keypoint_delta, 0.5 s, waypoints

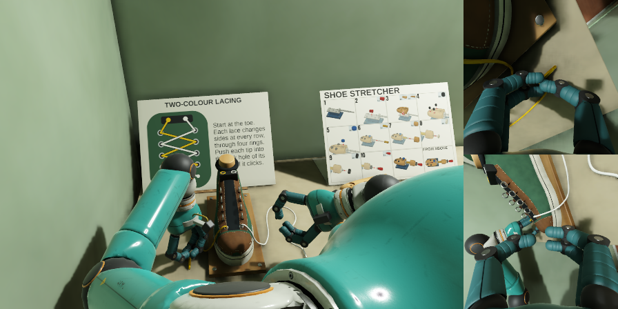R 80 500 677, -79 50 35, 43 86 -27, 13, tips 0 -15 130, 12 14 130, -12 14 130. L -132 601 692, -1 100 -1, -62 -1 -78, 0, tips 0 7 129, 12 -3 130, -12 -2 130. Base. Camera 613, -2 44 90, 100 5 0

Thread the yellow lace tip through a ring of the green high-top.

R500501500498497501502504499t500500500i500500500m500500500 L501495500500501499500501499t500496497i500503498m500503498 B500500500
